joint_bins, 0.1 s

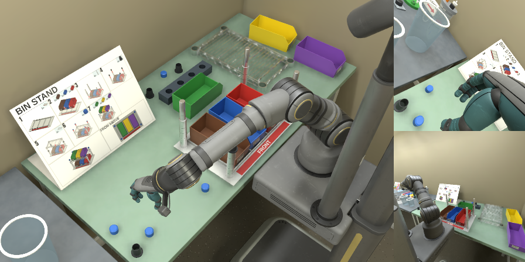R joints -71 37 6 68 -41 63 77, 288 513 201, 0 -2 -100, 97 24 0, 41, tips 12 13 104, 17 66 105, 3 66 105. Torso joints 580. Base. Camera -201 884 1146, 44 -51 -74, -75 -66 1

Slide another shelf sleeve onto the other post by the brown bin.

128 139 128 123 126 118 124 129 128 128 128 128 128 128 128 128 128 128 128 128 128
